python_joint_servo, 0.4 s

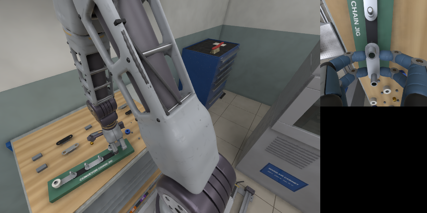R joints -1 26 138 0 16 12, 623 3 66, 0 0 -100, 98 -20 0, 19, tips 18 -19 130, 18 16 130, -18 17 130, -18 -18 130. Torso joints 464. Base. Camera 242 127 604, 51 -57 -65, -74 -67 0
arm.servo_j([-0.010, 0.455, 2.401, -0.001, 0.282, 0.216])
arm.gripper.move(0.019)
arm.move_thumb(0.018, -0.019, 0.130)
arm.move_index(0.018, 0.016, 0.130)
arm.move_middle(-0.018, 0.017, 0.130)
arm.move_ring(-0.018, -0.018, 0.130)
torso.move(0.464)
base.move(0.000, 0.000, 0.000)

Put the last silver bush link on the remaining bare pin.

arm.servo_j([-0.010, 0.491, 2.402, -0.001, 0.245, 0.224])
arm.gripper.move(0.004)
arm.move_thumb(0.018, -0.015, 0.128)
arm.move_index(0.018, 0.008, 0.126)
arm.move_middle(-0.018, 0.008, 0.126)
arm.move_ring(-0.018, -0.008, 0.125)
